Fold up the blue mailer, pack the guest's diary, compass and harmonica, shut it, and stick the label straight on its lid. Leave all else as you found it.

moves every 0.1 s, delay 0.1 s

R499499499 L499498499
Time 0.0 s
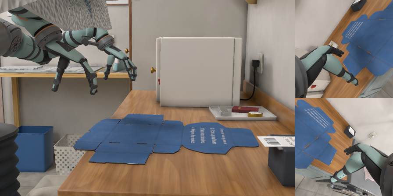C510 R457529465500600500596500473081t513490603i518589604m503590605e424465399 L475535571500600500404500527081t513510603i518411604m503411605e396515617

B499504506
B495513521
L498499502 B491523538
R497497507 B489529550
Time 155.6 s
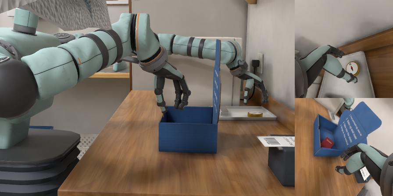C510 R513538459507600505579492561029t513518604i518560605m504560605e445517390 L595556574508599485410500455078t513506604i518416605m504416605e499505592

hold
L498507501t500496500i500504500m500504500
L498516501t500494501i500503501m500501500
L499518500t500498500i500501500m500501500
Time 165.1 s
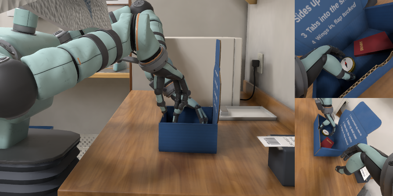C510 R513538459507600505579492561029t513518604i518560605m504560605e445517390 L530567517496598483402500521066t513500605i518421606m503422606e493479587

Lm500499499
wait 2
L499494501
L499484501
L499472501
L499462501e486474501
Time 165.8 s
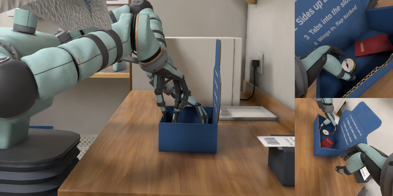C510 R513538459507600505579492561029t513518604i518560605m504560605e445517390 L530564517496598483402500521067t513500605i518421606m503421605e492477588

L498456504
L498455511501500500500
L499464523503500500500
L500477538504499499500
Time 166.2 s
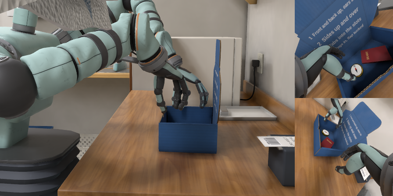C510 R513538459507600505579492561029t513518604i518560605m504560605e445517390 L530546519496598483402500521067t513500605i518421606m503421605e484465592

L500487548504499499500
L500492552505499500500e483510542
L503494552506499499500e485515539
L510495550507498499500e488517533
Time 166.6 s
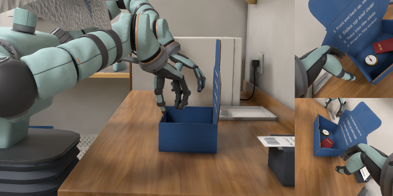C510 R513538459507600505579492561029t513518604i518560605m504560605e445517390 L530539538498599489402500520067t513500605i518421606m503421605e475464608

L518496546509498499500
L527500541510498499500
L534501536510497498500
L538502532510497498500
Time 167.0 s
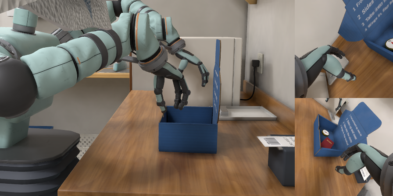C510 R513538459507600505579492561029t513518604i518560605m504560605e445517390 L538538559499600501402499518067t513500605i518421606m503421605e471470619

L540502530511498498500
L540502529511498497500
L538505528510498497500
L533511526509498498500
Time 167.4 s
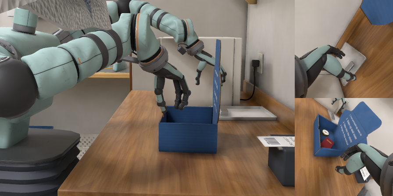C510 R513538459507600505579492561029t513518604i518560605m504560605e445517390 L556539574501599517401499514067t513500605i518421606m503421605e477473615

L525518523508498498500
L517523519506499498500e515521495
L511525515504499498500e512521498
L507524512e510515496
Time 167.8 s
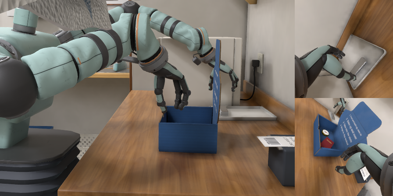C510 R513538459507600505579492561029t513518604i518560605m504560605e445517390 L568547585502596528401499511067t513500605i518421606m503421605e483479612

L504517507501500499500e507510496
L501507503501500499500
hold
L498498500
